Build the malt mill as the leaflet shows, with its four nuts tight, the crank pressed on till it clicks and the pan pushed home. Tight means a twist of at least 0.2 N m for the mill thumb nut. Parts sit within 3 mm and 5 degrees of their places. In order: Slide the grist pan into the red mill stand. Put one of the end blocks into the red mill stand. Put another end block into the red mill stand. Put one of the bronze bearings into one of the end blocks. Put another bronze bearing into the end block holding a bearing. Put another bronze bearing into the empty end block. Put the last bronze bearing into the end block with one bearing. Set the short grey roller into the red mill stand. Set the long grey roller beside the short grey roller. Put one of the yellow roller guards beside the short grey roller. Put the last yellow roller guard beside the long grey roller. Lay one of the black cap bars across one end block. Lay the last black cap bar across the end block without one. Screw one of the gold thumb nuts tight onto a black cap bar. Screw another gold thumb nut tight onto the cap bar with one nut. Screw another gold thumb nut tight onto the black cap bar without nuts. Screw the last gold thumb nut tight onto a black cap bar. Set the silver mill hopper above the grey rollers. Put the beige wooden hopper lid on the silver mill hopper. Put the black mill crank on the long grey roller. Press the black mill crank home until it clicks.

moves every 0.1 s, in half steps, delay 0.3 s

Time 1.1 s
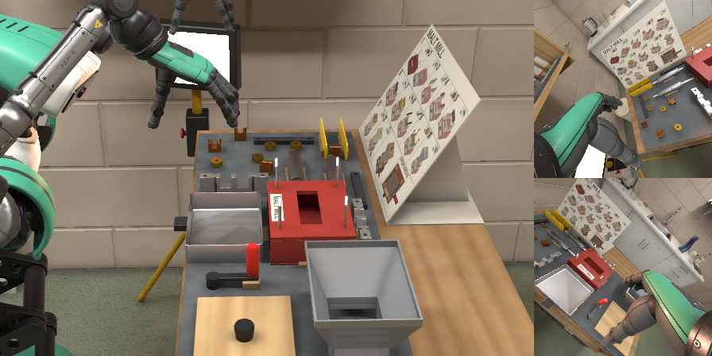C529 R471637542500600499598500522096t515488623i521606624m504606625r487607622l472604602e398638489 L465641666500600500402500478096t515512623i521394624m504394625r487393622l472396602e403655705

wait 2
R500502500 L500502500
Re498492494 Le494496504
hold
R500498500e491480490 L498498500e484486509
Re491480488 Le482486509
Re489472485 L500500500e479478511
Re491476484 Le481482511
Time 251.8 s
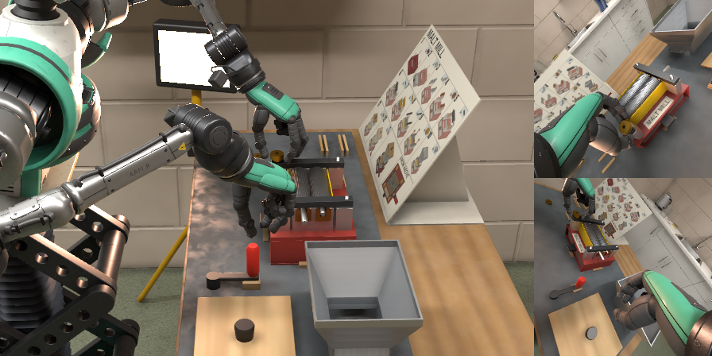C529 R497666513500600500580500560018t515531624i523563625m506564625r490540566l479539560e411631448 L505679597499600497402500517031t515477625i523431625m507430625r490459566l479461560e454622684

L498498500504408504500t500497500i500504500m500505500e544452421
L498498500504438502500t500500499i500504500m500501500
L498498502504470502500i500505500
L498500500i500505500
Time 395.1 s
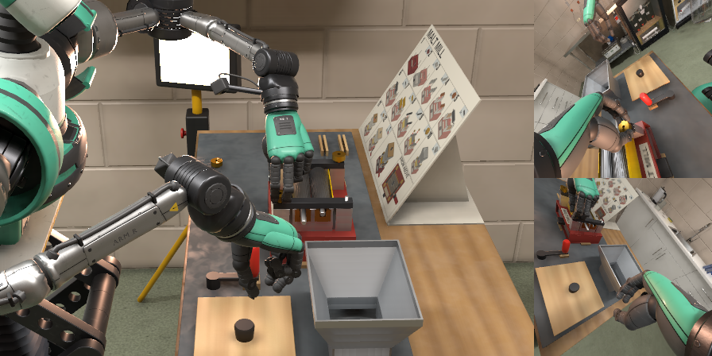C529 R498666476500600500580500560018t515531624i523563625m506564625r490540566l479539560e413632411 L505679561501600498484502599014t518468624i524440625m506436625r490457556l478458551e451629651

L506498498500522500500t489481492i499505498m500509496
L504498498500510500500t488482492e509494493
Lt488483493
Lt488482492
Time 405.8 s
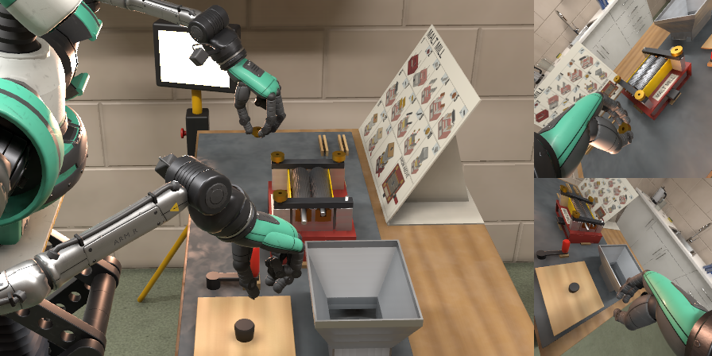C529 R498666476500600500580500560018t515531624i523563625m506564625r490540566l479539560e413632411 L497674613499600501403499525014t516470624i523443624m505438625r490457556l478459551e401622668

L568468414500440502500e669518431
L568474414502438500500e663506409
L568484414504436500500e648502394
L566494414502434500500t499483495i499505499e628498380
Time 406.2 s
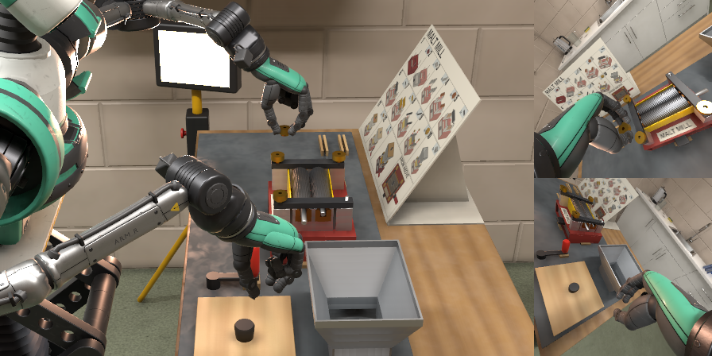C529 R498666476500600500580500560018t515531624i523563625m506564625r490540566l479539560e413632411 L510665595500600499401500484014t516470624i524443624m506438625r490457556l478459551e431629662

L562506418502434500500e607478377
L557516426502434500500e584460379
L551534435502438500500e564464386
L544546445500446500500e547476393
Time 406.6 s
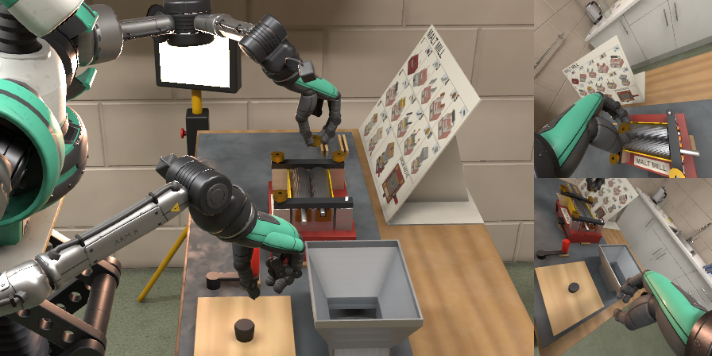C529 R498666476500600500580500560018t515531624i523563625m506564625r490540566l479539560e413632411 L523662577500600499418499442014t516470624i524443625m506438625r490457556l478459551e461630641

L533552460500462500500e527488422
L520548475500480498500e515494451
L509534489500492498500e508494476
L502518496t498483494i499504498e503492492
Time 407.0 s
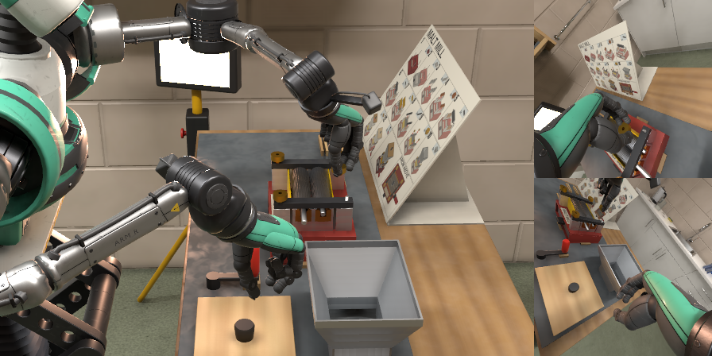C529 R498666476500600500580500560018t515531624i523563625m506564625r490540566l479539560e413632411 L533669564499600500448499414014t516470624i524443625m506438625r490457556l478459551e474623617

hold
Lt498489497i500501500m500509496
hold
hold
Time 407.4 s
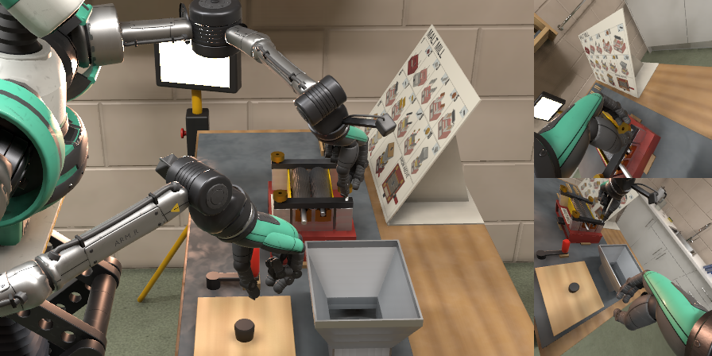C529 R498666476500600500580500560018t515531624i523563625m506564625r490540566l479539560e413632411 L535676562500600500454500411014t515470624i524443624m506438625r490457556l478459551e476622610

hold
hold
hold
L504500496506500498500
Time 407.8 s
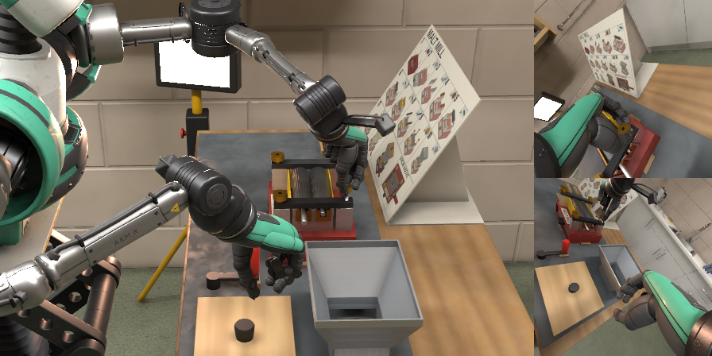C529 R498666476500600500580500560018t515531624i523563625m506564625r490540566l479539560e413632411 L535676562500600500454500411015t514471624i524443625m506438625r490457556l478459551e476622610

L506500494510500497500e503488478
L506500494508500497500
L502498498
L498502500
L500502502e500490498
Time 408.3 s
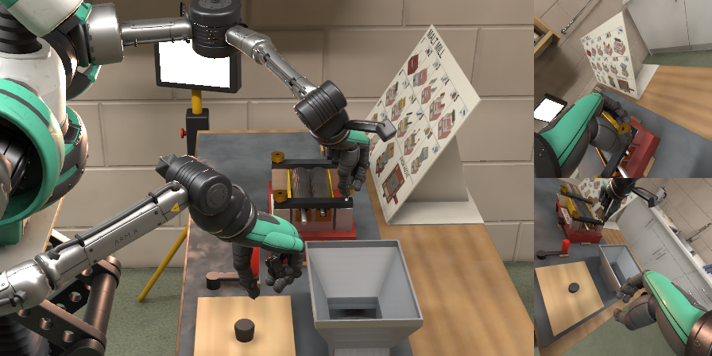C529 R498666476500600500580500560018t515531624i523563625m506564625r490540566l479539560e413632411 L536676561501600504453504412015t514471624i524443625m506438625r490457556l478459551e477621608

L500504500
L500504500
hold
L500502502
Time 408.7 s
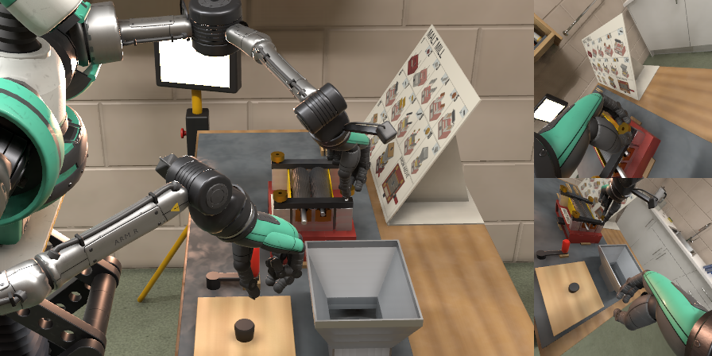C529 R498666476500600500580500560018t515531624i523563625m506564625r490540566l479539560e413631411 L536676561502600505454505412015t514471624i524443625m506438625r490457556l478459551e477620607

hold
L498502500
L498502498
L500502498
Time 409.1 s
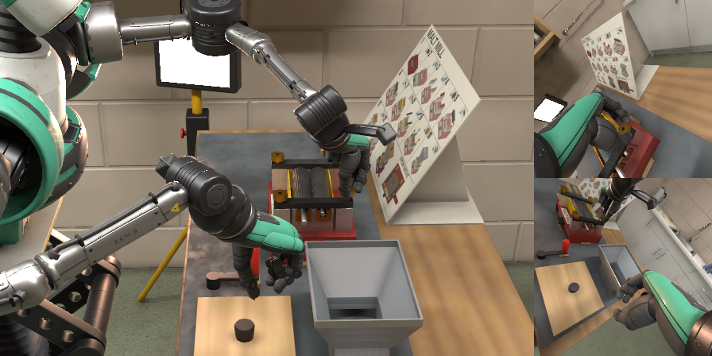C529 R498666476500600500580500560018t515531624i523563625m506564625r490540566l479539560e413631411 L536677561502600505454505412015t514471624i524443625m506438625r490457556l478459551e477619607

L500502500
L500502500
Lt500488496i499500499m500511495
hold
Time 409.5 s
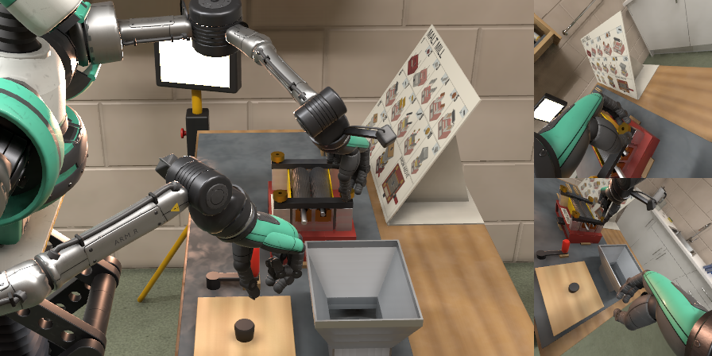C529 R498666476500600500580500560018t515531624i523563625m506564625r490540566l479539560e413631411 L536678561502600505454505412015t514471624i524443625m506438625r490457556l478459551e477620606

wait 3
L500500500500524500500t501487497i500502500
L498500498500552500500t501486497m499511495
L498502498498584500500t501485496m499512494e477482577
L498502498498604500500t500483495i500504499m499513494
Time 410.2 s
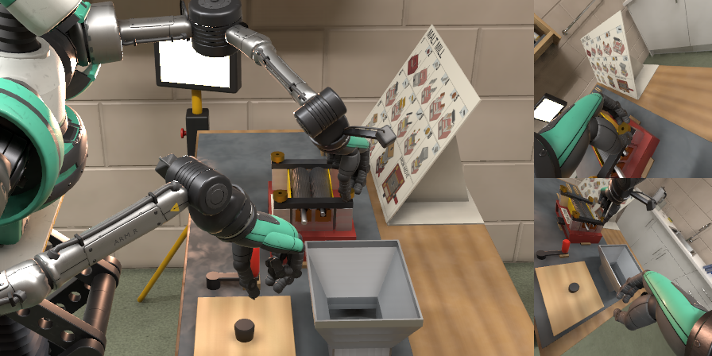C529 R498666476500600500580500560018t515531624i523563625m506564625r490540566l479539560e413631411 L536678561502600505454505412016t514471624i523442624m506438625r490457556l478459551e477620606

L496502500498616502500t499485496i500502499m500512495e453490605
L496502500498620502500t499483495i499503499m500512495
L496502502498620502500t499481494i499503499m500513494e446502587
L498502502498616500500t499480493i499504499m500514494e453498565
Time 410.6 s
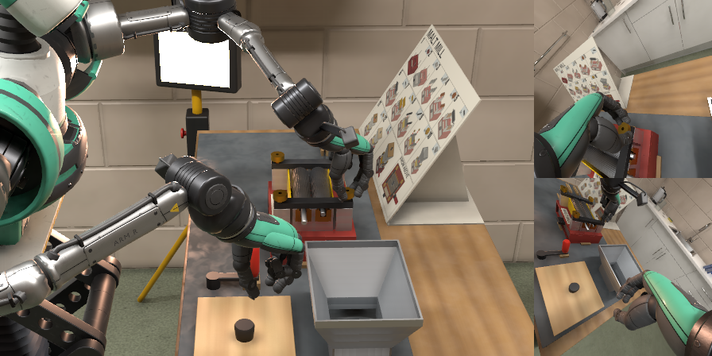C529 R498666476500600500580500560018t515531624i523563625m506564625r490540566l479539560e413632411 L536678560504600503415505447014t516470624i524443625m505438624r490457556l478459551e473617620

L500502504498602500500
L502502504496588500500m500514493
L504502504496582500500
L504502504498580500500
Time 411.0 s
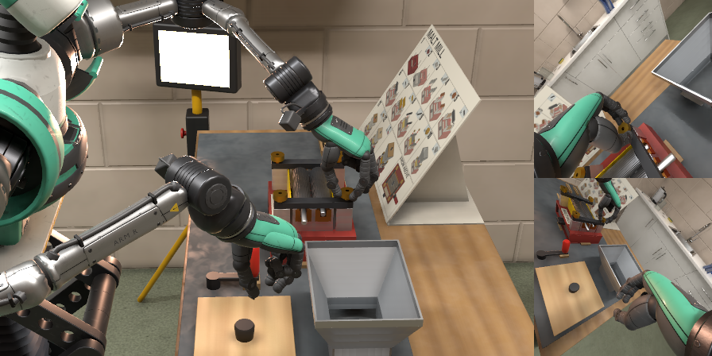C529 R498666476500600500580500560018t515531624i523563625m506564625r490540566l479539560e413632411 L535678560503600500404503528014t516470624i523443625m506438624r490457556l478459551e463617638

L506500502498580500500
L506500500500582500500t496480493m499513494e522566473
L506502502500594500500
L506502504500610500500t493479493
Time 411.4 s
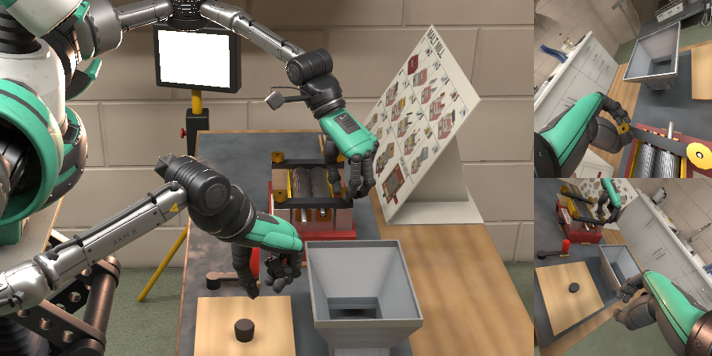C529 R498666476500600500580500560018t515531624i523563625m506564625r490540566l479539560e413632411 L534678560503600498437503577014t518470624i524443625m506439624r490457556l478459551e461621641

L508502503500620500500
L510502501500618500500t495484495i499504499m500510496
L510502499500600500500t497494498i500502499m500504498
L508502497500576500500t499501500i500501500m500500499
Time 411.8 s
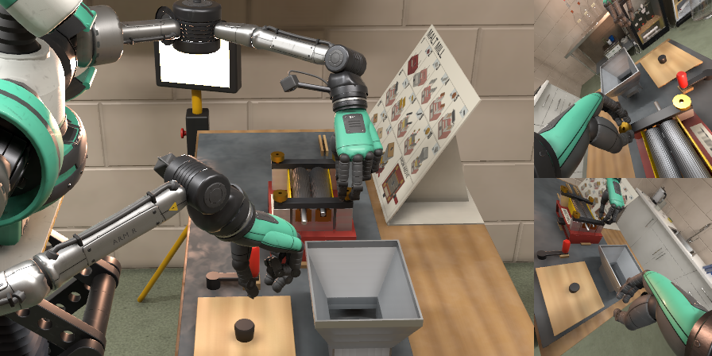C529 R498666476500600500580500560018t515531624i523563625m506564625r490540566l479539560e413632411 L534678561501600498498502600014t519470624i524442625m505440624r490457556l478459551e467631632

L506500496500544502500t498503500i499500499m500499499
Lt497503500i499500499m500499500
Lt497502500i499500499m500498500
Lt498505500i499497499m500495500r500500501l500500501
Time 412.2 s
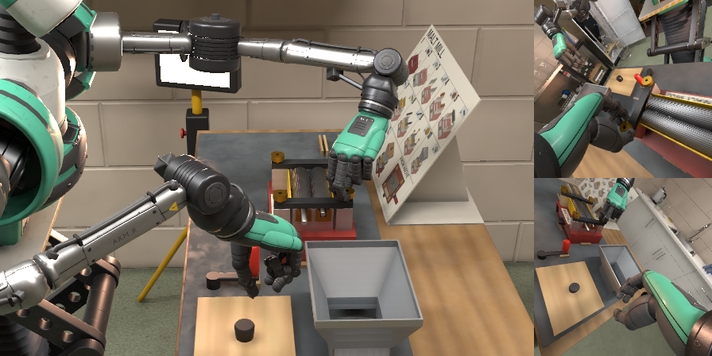C529 R498666476500600500580500560018t515531624i523563625m506564625r490540566l479539560e413632411 L534678562500600497563502578015t522470624i525440626m505438624r490457556l478459551e476631608

Lt497505501i499493500m500494501r500502504l500501503
Lt497503500i499492499m501495501r500503505
L500500500500492500500t497500500i499495500m501497501r500502506l501502505
L500502500502470498500i500499500l500500504
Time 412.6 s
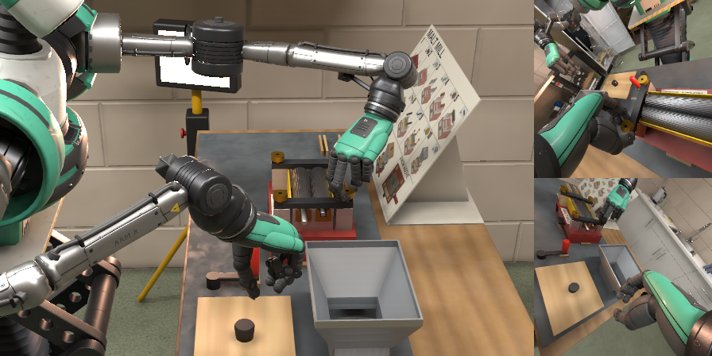C529 R498666476500600500580500560018t515531624i523563625m506564625r490540566l479539560e413632411 L535678561499600498569502573023t519474624i525436625m505436624r490457556l478459551e477630603

L500502500502442498500l500500503e478508587
L500502502502410500500r500500502l500500502
L498500502500390502500r500500502
L496500502498382502500r500500502l500500501e440498616
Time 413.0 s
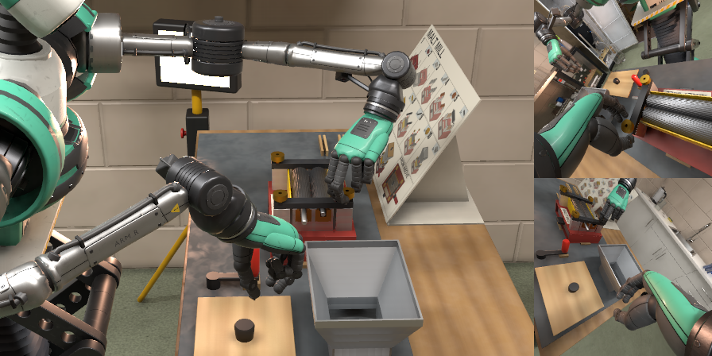C529 R498666476500600500580500560018t515531624i523563625m506564625r490540566l479539560e413632411 L535679561500600498562501578031t516476624i523429625m506431625r490460562l478460556e477631607

L498496498498386500500r500500502l500500501
L498498498498396500500
L498498498498404500500l501501501
L498498500498410500500
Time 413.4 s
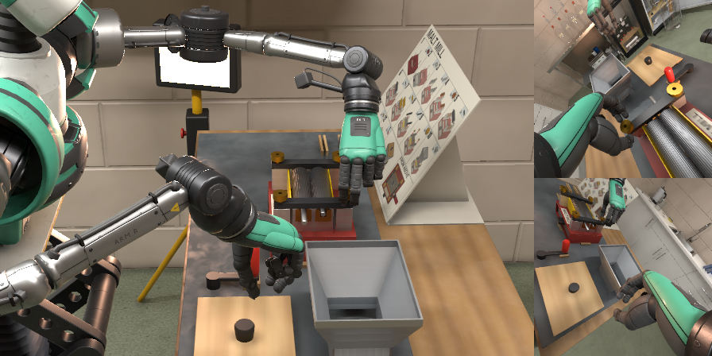C529 R498666476500600500580500560018t515531624i523563625m506564625r490540566l479539560e413632411 L535679561500600501497499600031t515476624i524430625m506430625r490460565l478460558e468632630

L498500500498412500500e491488511
L498500498500412500500e500522498
L500500498500404500500e513538481
L502500498500390500500
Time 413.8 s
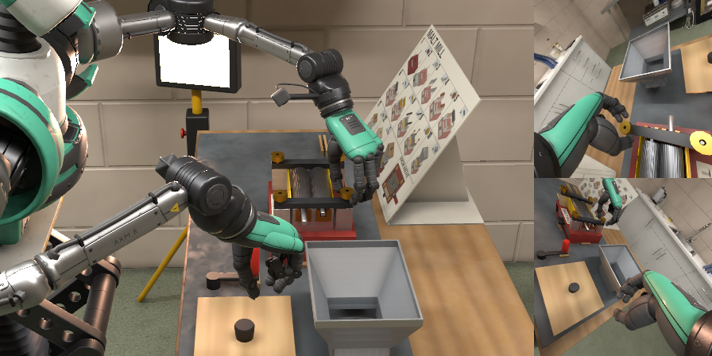C529 R498666476500600500580500560018t515531624i523563625m506564625r490540566l479539560e413631411 L535679561500600500433500574031t515476624i524430625m506430625r490460566l479461559e461627640

L502500500502380500500
L500500498502376502500e554498419
L500500498502374502500t500496500i500504500m500504500e555492404
L500498500502374502500
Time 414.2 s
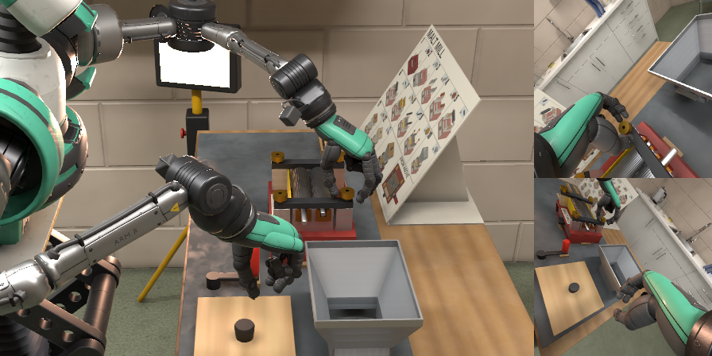C529 R498666476500600500580500560018t515531624i523563625m506564625r490540566l479539560e413632411 L535679561500600498401500516031t515476624i524430625m506430625r490460566l479461560e463631637

L498498500504386502500t500496500i500504500m500504500e541496399
L496500500504410504500t500496500i500504500m500504500e530480416
L498498500502438502500i500504500m500499500e518470443
L498496500502470502500t500501500i500504500
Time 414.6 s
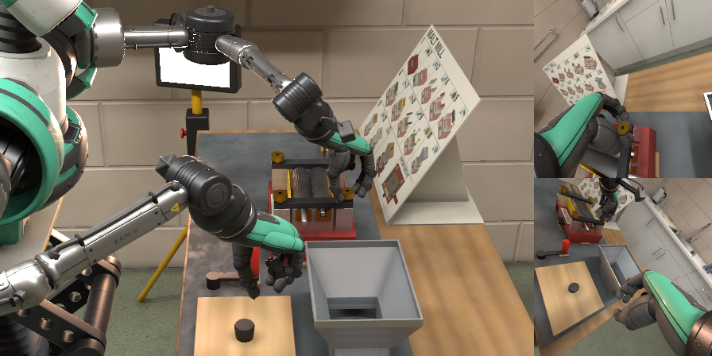C529 R498666476500600500580500560018t515531624i523563625m506564625r490540566l479539560e413631411 L535679561501600498425499434025t515473624i524433625m506433625r490460566l479461560e473631620

Li500504500
Lt500498500i500501500m500501500
L500500500500510500500t500491498i499503499m500505499r500499498l500500499e499486508
L500500500500534500500t501485496i498506498m500507498r500500497l500500497e494472530
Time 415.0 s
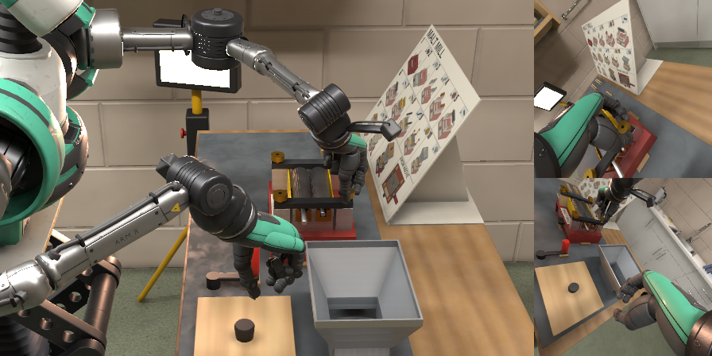C529 R498666476500600500580500560018t515531624i523563625m506564625r490540566l479539560e413632411 L535679561501600499463499407021t515471624i524437625m506433625r490460566l479461560e477627608

L498500502500564500500t501488497m500506498l501500497
L498500502498594500500t501487496i499506498m500506498r500500497
L500500502498614500500t500485495i499507497m500507497r500500497l501499497
L500500502498624500500t500483495m500508497r500500497
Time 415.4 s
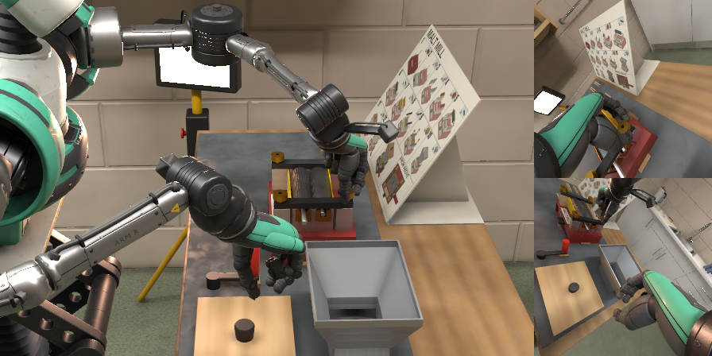C529 R498666476500600500580500560018t515531624i523563625m506564625r490540566l479539560e413632411 L535679561500600499454500411018t516470624i524438625m506434625r490460564l479461558e476625610

L500500502500624498500t500480493i499507497m500509496r500500497l500500498e445500594
L500500502498622498500t500479493i499507498r500500497l500500498
L502500502498616498500l500500498
L504500504498606498500r499499498l500499498
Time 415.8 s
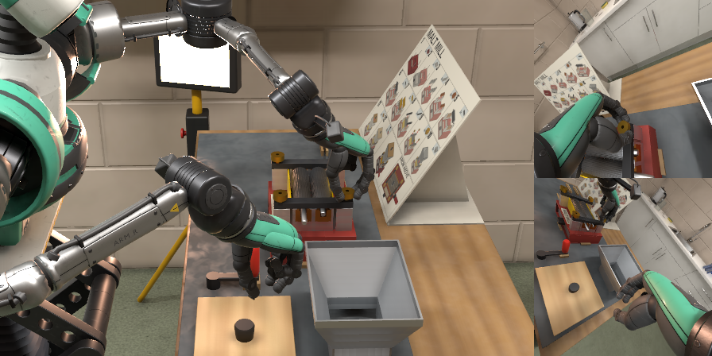C529 R498666476500600500580500560018t515531624i523563625m506564625r490540566l479539560e413632411 L535679561499600499406499466016t516469624i523440624m506435624r491460561l479460555e470623628

L504498504498596498500e483508521
L506498502496592498500
L508498503496592498500m499508497r500499499l500499499
L508498501498594498500
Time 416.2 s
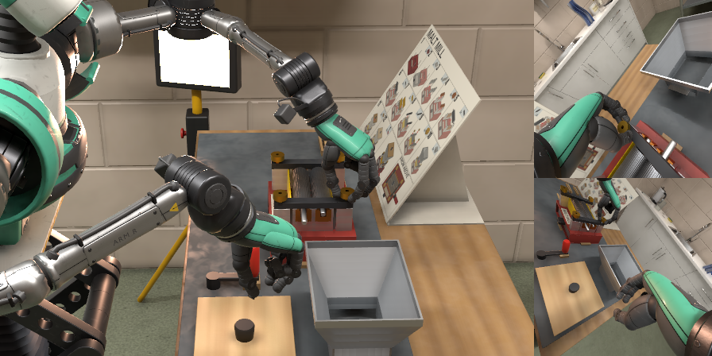C529 R498666476500600500580500560018t515531624i523563625m506564625r490540566l479539560e413632411 L534679561499600500411499545016t516469624i524440624m506436624r490460558l479460552e462625640

L508498501498602498500e533544450
L508498499498612498500t497479492r500498499
L508500499498620498500
L508498497498622500500t496482494i499506498m500506498
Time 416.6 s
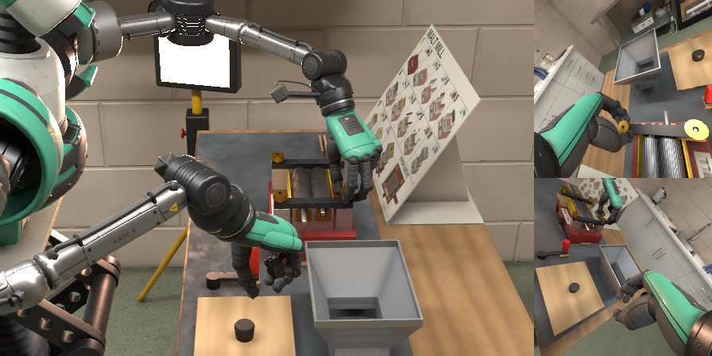C529 R498666476500600500580500560018t515531624i523563625m506564625r490540566l479539560e413632411 L534679561500600500457500590016t518469624i524440624m506436624r490459557l478459551e463629638

L508498495498604500500t498493498i499503499m500503499r500501500
L507498492498580500500t500501501i500501500m500501500
L505498492500548500500t499502500i499500499m500499499
Lt498502500m500498500
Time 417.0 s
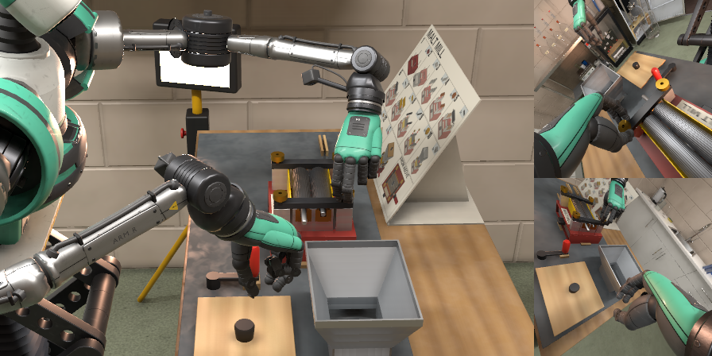C529 R498666476500600500580500560018t515531624i523563625m506564625r490540566l479539560e413632411 L534679562501600500536500593016t519468624i524438625m506436624r490457556l478459551e473633620

L500500498500504500500t499502499i499500499m500497500
Lt499503500i500498500m500496501
Lt499503500i500498500m500498500
hold
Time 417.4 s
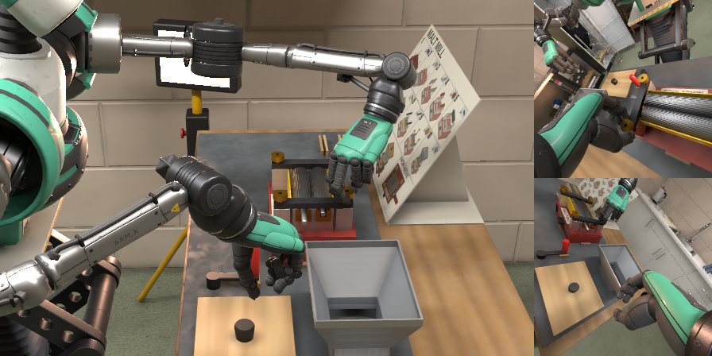C529 R498666476500600500580500560018t515531624i523563625m506564625r490540566l479539560e413632411 L535679561500600499568500573021t520472624i524435625m506435624r490458556l478459551e477631604

L500498500500482502500t500501500
L500498500500456502500t498501500i500498500m500499500r500501504l500501503e484506565
L498500502500422500500t497501500m500498501
L498500504500394500500i500498501m501498501r500501507l500502506
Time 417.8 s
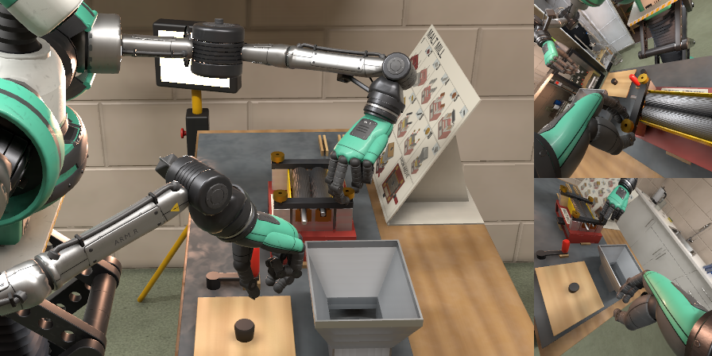C529 R498666476500600500580500560018t515531624i523563625m506564625r490540566l479539560e413632411 L535679561501600499568501573027t519475624i524433625m506432624r490458556l478459551e477631604

L498498504500382502500t498501500e439506624
L498498500498382502500r500500504l500500503
L498498498498390500500l501500502
L496500498498400500500r500500502e462474556
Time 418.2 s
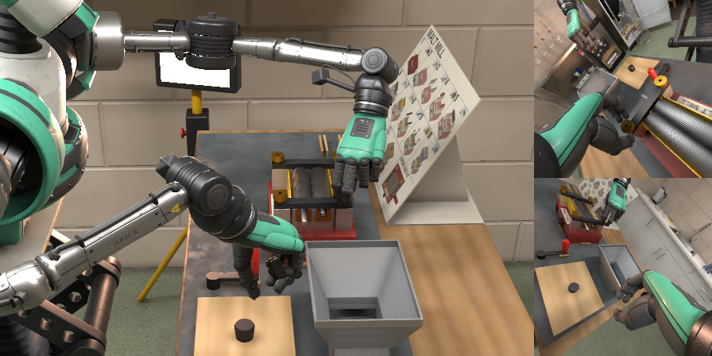C529 R498666476500600500580500560018t515531624i523563625m506564625r490540566l479539560e413632411 L535679561501600500526500597029t516476624i524431625m506431625r490459561l478460555e472634622

L498498498498406500500l500500502
L498500498498410500500i499499500l500500501e487486517
L500498498498410500500e496510502
L500500500500404500500
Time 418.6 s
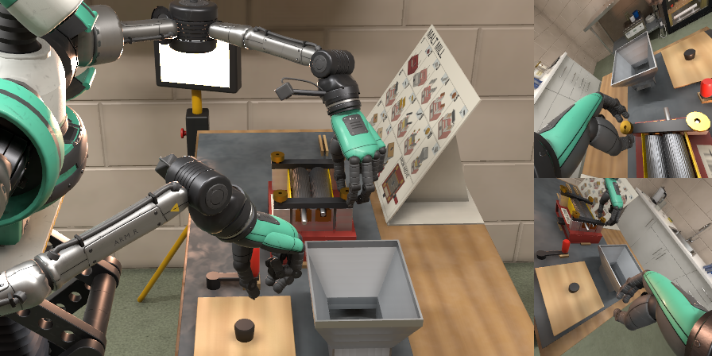C529 R498666476500600500580500560018t515531624i523563625m506564625r490540566l479539560e413632411 L535679561500600500450500587030t516476624i524431626m507430625r490459565l479461558e463630639

L500500500502392500500
L500500500502380500500
L502498498502374500500e553500423
L502498498502374502500t499496500i500505500m500504500
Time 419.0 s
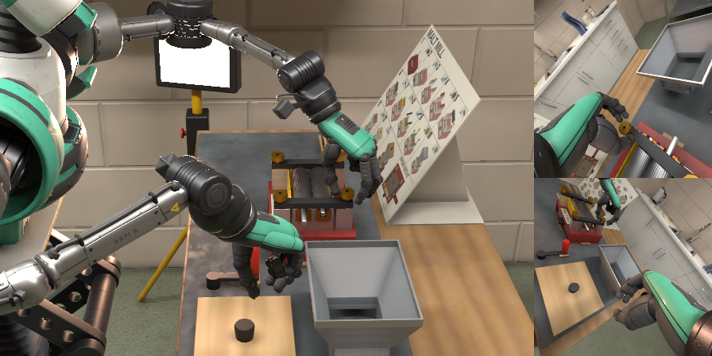C529 R498666476500600500580500560018t515531624i523563625m506564625r490540566l479539560e413631411 L535679561500600499408500539031t516476624i523430626m507430625r490460566l479461559e462630640

L502498500502374502500t499495500i500506500m500505500
L498500500502382502500i500507499m500505500e541502395
L496500500504404504500t500496500i500507499m500505500e530480412
L498498500504432502500t500496500m499500500e520466435
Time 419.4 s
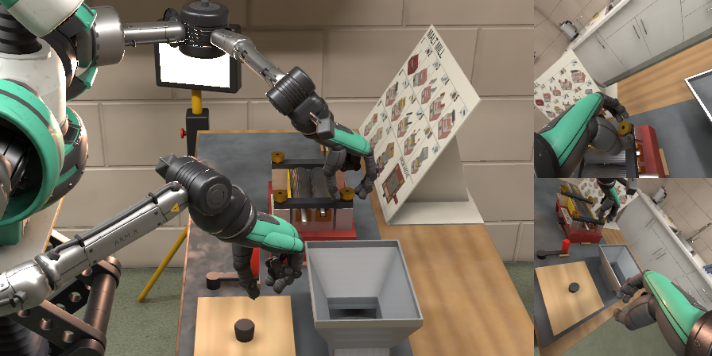C529 R498666476500600500580500560018t515531624i523563625m506564625r490540566l479539560e413632411 L535679561501600498410500456029t515476624i523431626m507431625r490460566l479461559e470630626

L498498500502464502500t500501500i500504500m500501499
L498498500t501494498i500501499m500505498
Lt502486496i499505498m500510497r500500497l500500498
L498500500500508500500t502484495i499506497m499510496l501500497e500490504
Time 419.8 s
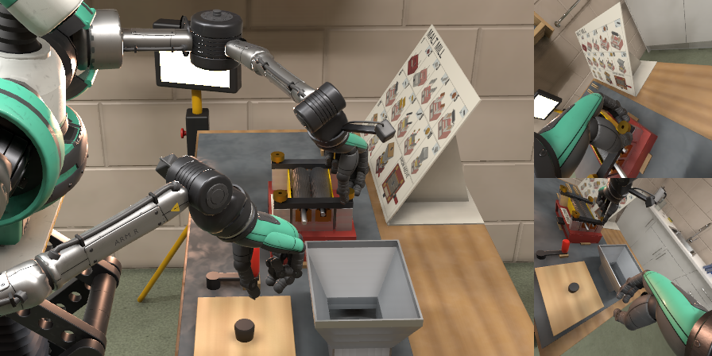C529 R498666476500600500580500560018t515531624i523563625m506564625r490540566l479539560e413632411 L535679561501600499458499409020t514471625i523439625m507434626r490460566l479461559e476628609

L498498500500530500500r500500497e494472524
L498498500500558500500i499506498m500510496r500500497l501499497
L498498500500590500500t501485496
L498500502500612500500t500484495i499507498m500510496r500500497l500500498
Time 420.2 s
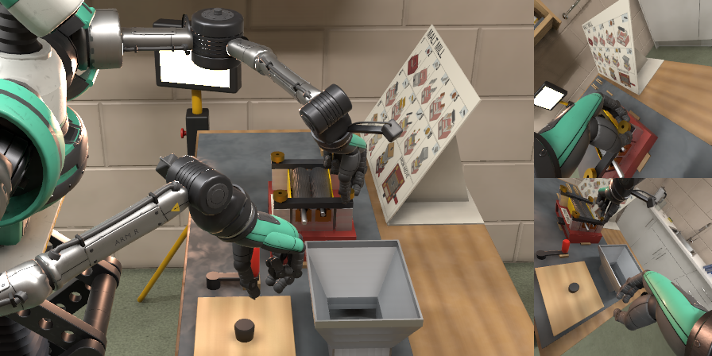C529 R498666476500600500580500560018t515531624i523563625m506564625r490540566l479539560e413632411 L535679561501600499462499408017t515470624i524440625m506435626r490460564l479461558e477627608

L498500502498622500500t499483495r500500497l500500498
L500500502498622498500t499480493i498508497m499511496l500500498e450500593
L500500502498622498500r499499497l500499498
L500498502498618498500
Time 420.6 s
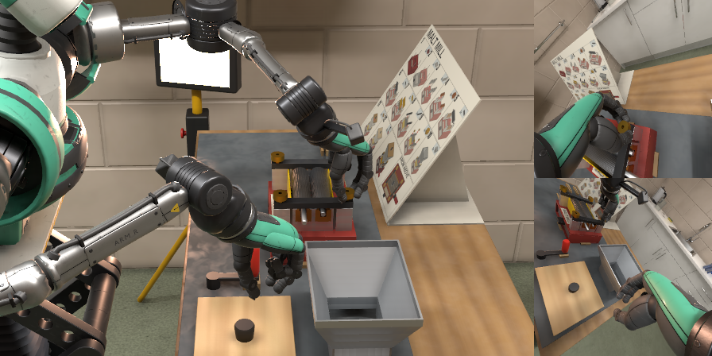C529 R498666476500600500580500560018t515531624i523563625m506564625r490540566l479539560e413632411 L535679561500600499418499443016t517469624i524440624m507436625r491460560l479460555e473623622

L502498502498606498500t498479493l500499499
L504498504498596498500r500499499l500499499e480508523
L504498502498592498500
L506498502496590498500
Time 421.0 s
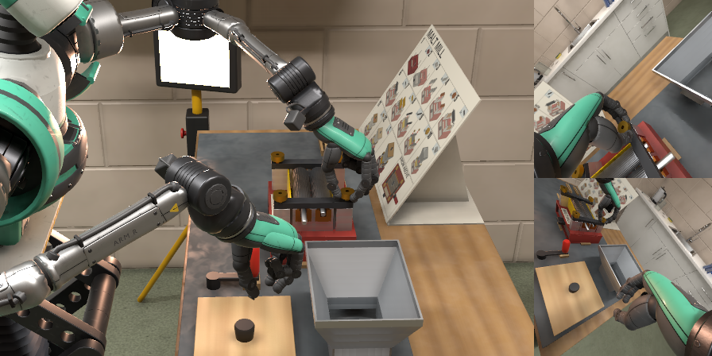C529 R498666476500600500580500560018t515531624i523563625m506564625r490540566l479539560e413632411 L534679561499600500403499525015t517469624i523441624m506437625r490459557l479459552e464624638

L508498503496590498500t497479492r500498499
L508498503498596500500e529544458
L508498501500606500500
L508498499498616500500t494479492m500509496
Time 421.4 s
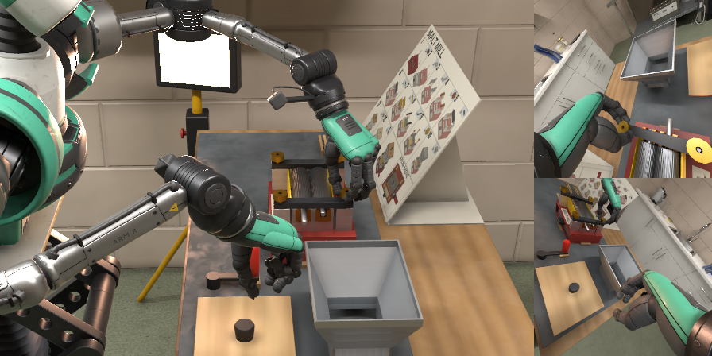C529 R498666476500600500580500560018t515531624i523563625m506564625r490540566l479539560e413632411 L534679561500600500440500580015t517469624i523441624m506437625r490458556l478458551e462627640

L508498499498622498500
L508498497498612500500t496490497i499505499m500505498
L508498495498590500500t500501500i500501500m500501500
L506498494500558500500t500502500i500500499m499500500
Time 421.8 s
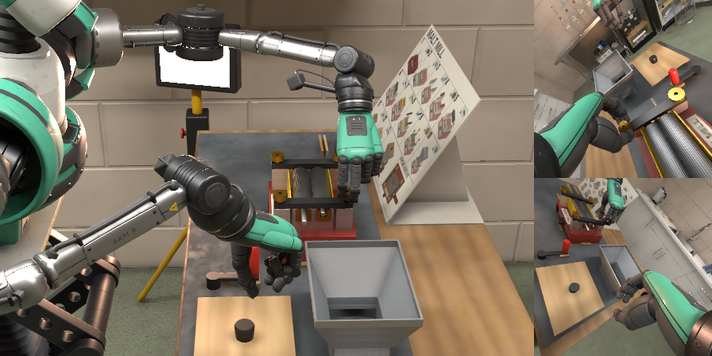C529 R498666476500600500580500560018t515531624i523563625m506564625r490540566l479539560e413632411 L534679562500600500508500600015t519469624i523440624m506438625r490457556l478458551e469633628

L502498496500526500500t499502500i499500499m500499500
L500498498t498501500i499500499m500497500
Lt499501500i499500500m500496500
Lt497504500i500497500m500495500r500502504l500501503
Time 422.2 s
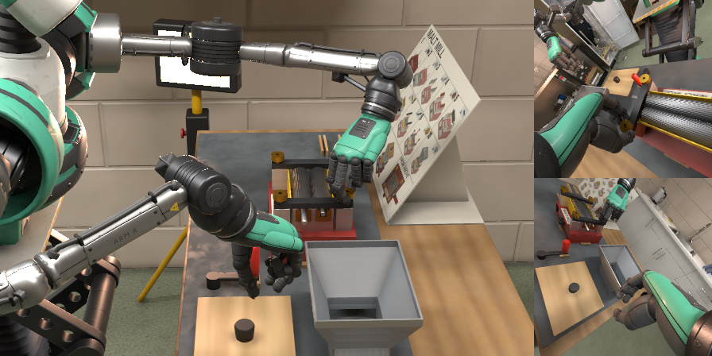C529 R498666476500600500580500560018t515531624i523563625m506564625r490540566l479539560e413632411 L535679561501600498566501575019t520471624i524436625m506437625r490457556l478458551e477631606

Lt496504500i500495500r500501503
L500500500502496500500t497503500m501497500r500502507l501502506
L500500500500476500500t498501500r500501504e493500538
L500500500500450500500r500500504l500500503
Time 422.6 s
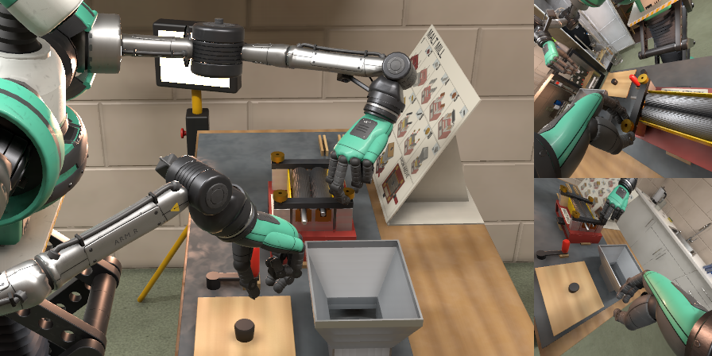C529 R498666476500600500580500560018t515531624i523563625m506564625r490540566l479539560e413632411 L535679561501600498568501573025t519474624i523435625m506433625r490457557l478459552e477631604

L498500504500416502500r500500502l500500502
L498500504500392502500r500500502
L498498502498382502500e440504622
L498498500498384500500r500501501l500500501
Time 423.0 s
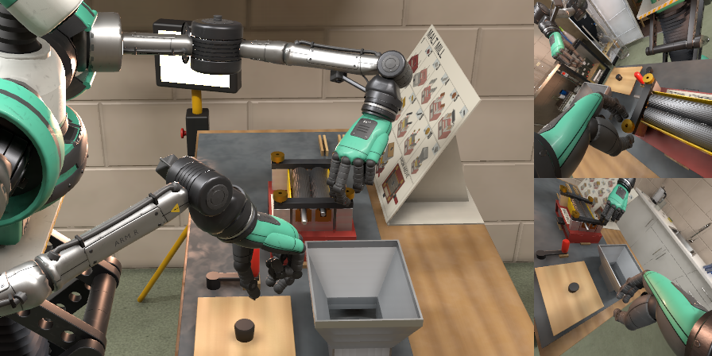C529 R498666476500600500580500560018t515531624i523563625m506564625r490540566l479539560e413631411 L535679561501600499555500583031t515477624i523430625m506430625r490459563l479461557e476631611

L496498498498392500500r500501501
L498498498498400500500r500501501
L498498498498406500500
L498500500498408500500e487490515
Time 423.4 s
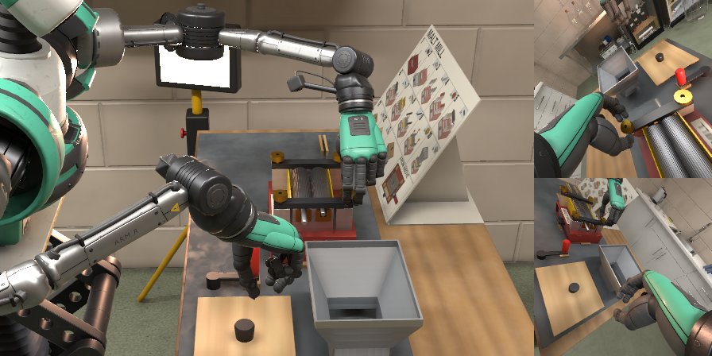C529 R498666476500600500580500560018t515531624i523563625m506564625r490540566l479539560e413632411 L535679561500600501481499598031t515477624i523430625m507430625r490459565l478461559e466632634

L498498498498410500500e498506502
L500498500500402500500
L500502500502390502500
L502498498502380500500
